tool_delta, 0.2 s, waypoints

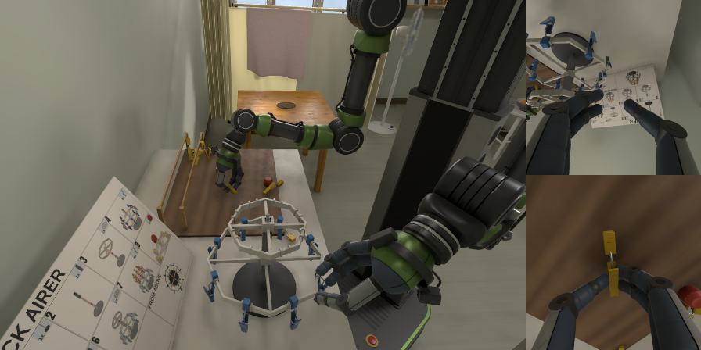R -95 619 786, 0 100 2, 65 -1 76, 6, tips 0 -13 144, 12 10 146, -12 12 146. L 107 386 258, -65 74 15, -36 -13 -92, 28, tips 0 23 145, 12 -22 147, -12 -22 146. Base. Camera 662, 2 58 81, 100 -3 0

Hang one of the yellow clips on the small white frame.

R501500468500500499494t500506497i500495498m500495498 L462468495514475476499t500500500i500499500m500501500 B500500500
